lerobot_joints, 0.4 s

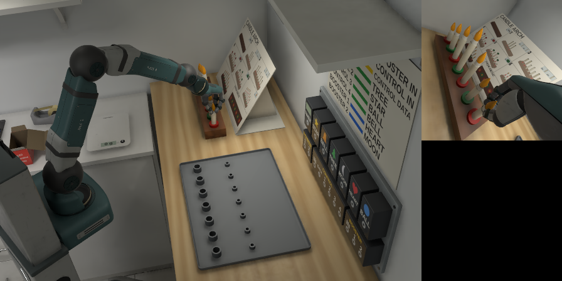R joints 2 23 103 17 0, 648 -8 112, 0 0 -100, 100 -4 0, 4, tips 15 37 123, 24 58 126, 6 53 123. Torso joints 567. Base. Camera -260 -1078 1131, 49 59 -64, 73 -68 -7
{"j1.pos": 2.3, "j2.pos": 22.8, "j3.pos": 103.4, "j4.pos": 16.6, "j5.pos": 0.2, "grip.pos": 4, "thumb_x.pos": 14.5, "thumb_y.pos": 36.7, "thumb_z.pos": 123.3, "index_x.pos": 24.2, "index_y.pos": 58.2, "index_z.pos": 126.2, "middle_x.pos": 5.7, "middle_y.pos": 52.8, "middle_z.pos": 123.2, "t1.pos": 567.4, "forward.pos": 0.0, "left.pos": 0.0, "turn_left.pos": 0.0}

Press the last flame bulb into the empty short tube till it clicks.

{"j1.pos": 2.3, "j2.pos": 22.9, "j3.pos": 103.4, "j4.pos": 16.7, "j5.pos": 0.1, "grip.pos": 0, "thumb_x.pos": 16.4, "thumb_y.pos": 49.8, "thumb_z.pos": 119.2, "index_x.pos": 22.2, "index_y.pos": 46.2, "index_z.pos": 122.2, "middle_x.pos": 5.7, "middle_y.pos": 49.9, "middle_z.pos": 122.1, "t1.pos": 567.6, "forward.pos": -0.2, "left.pos": -0.1, "turn_left.pos": 0.0}
